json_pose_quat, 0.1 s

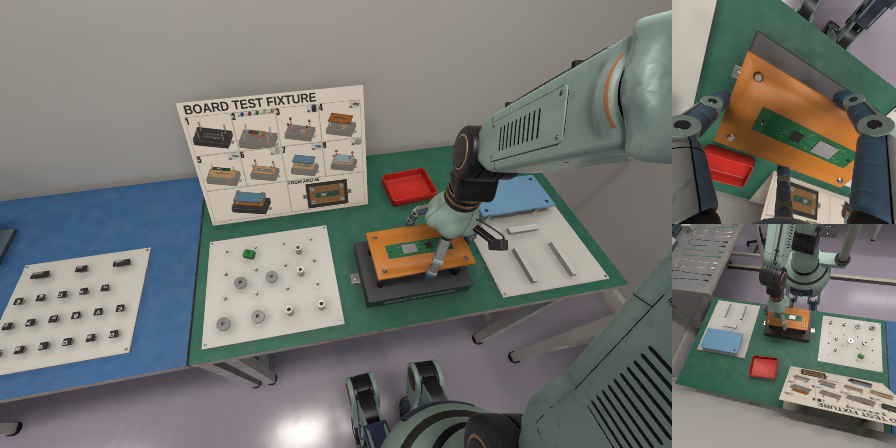R 316 -63 112, -1 0 -100, 0 100 0, 124, tips 0 -71 146, 60 34 148, -61 34 148. Base. Head -10 56. Camera 51 198 643, 55 -10 -83, -17 -98 0
{"arm": {"position": [0.316, -0.063, 0.112], "rotation": [0.003, -0.001, -1.000, 0.000], "gripper": 0.124, "thumb": [0.000, -0.071, 0.146], "index": [0.060, 0.034, 0.148], "middle": [-0.061, 0.034, 0.148]}, "base": [0.000, 0.000, 0.000], "head": [-0.175, 0.976]}

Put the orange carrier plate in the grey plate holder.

{"arm": {"position": [0.316, -0.063, 0.128], "rotation": [0.003, -0.001, -1.000, -0.001], "gripper": 0.109, "thumb": [0.000, -0.062, 0.148], "index": [0.047, 0.028, 0.150], "middle": [-0.048, 0.028, 0.150]}}
